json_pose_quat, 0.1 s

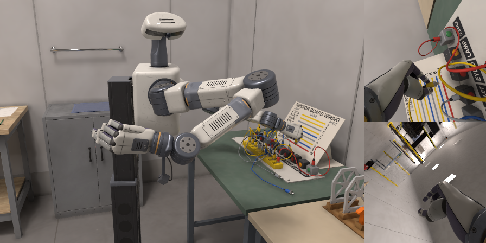R -99 -525 453, -76 60 25, -60 -79 8, 12, tips 15 28 125, 15 66 125, 6 44 74, -10 40 66, -22 39 59. L 775 211 144, 57 61 -56, -73 68 0, 7, tips 16 -27 125, 18 -52 126, 6 -45 62, -10 -43 56, -22 -42 51. Base. Camera 58 -1311 710, 6 96 -29, 100 -7 0
{"right": {"position": [-0.099, -0.525, 0.453], "rotation": [0.229, -0.569, 0.224, 0.757], "gripper": 0.012, "thumb": [0.015, 0.028, 0.125], "index": [0.015, 0.066, 0.125], "middle": [0.006, 0.044, 0.074], "ring": [-0.010, 0.040, 0.066], "little": [-0.022, 0.039, 0.059]}, "left": {"position": [0.775, 0.211, 0.144], "rotation": [0.430, -0.350, 0.811, 0.188], "gripper": 0.007, "thumb": [0.016, -0.027, 0.125], "index": [0.018, -0.052, 0.126], "middle": [0.006, -0.045, 0.062], "ring": [-0.010, -0.043, 0.056], "little": [-0.022, -0.042, 0.051]}, "base": [0.000, 0.000, 0.000]}

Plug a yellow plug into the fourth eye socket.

{"right": {"little": [-0.021, 0.039, 0.059]}, "left": {"rotation": [0.430, -0.351, 0.811, 0.188], "gripper": 0.000, "thumb": [0.018, -0.041, 0.122], "index": [0.018, -0.043, 0.123], "middle": [0.007, -0.045, 0.064], "little": [-0.021, -0.041, 0.051]}}
